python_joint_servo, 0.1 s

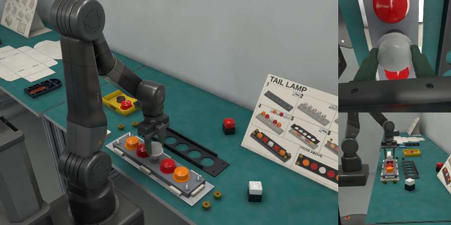R joints -12 16 122 0 42 -77, 340 -5 93, 0 0 -100, 100 -1 0, 48. Torso joints 411. Base. Camera -335 -735 902, 60 58 -55, 69 -73 -2
arm.servo_j([-0.211, 0.278, 2.134, 0.006, 0.726, -1.352])
arm.gripper.move(0.048)
torso.move(0.411)
base.move(0.000, 0.000, 0.000)

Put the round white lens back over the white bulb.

arm.servo_j([-0.211, 0.353, 2.163, 0.007, 0.621, -1.353])
arm.gripper.move(0.043)
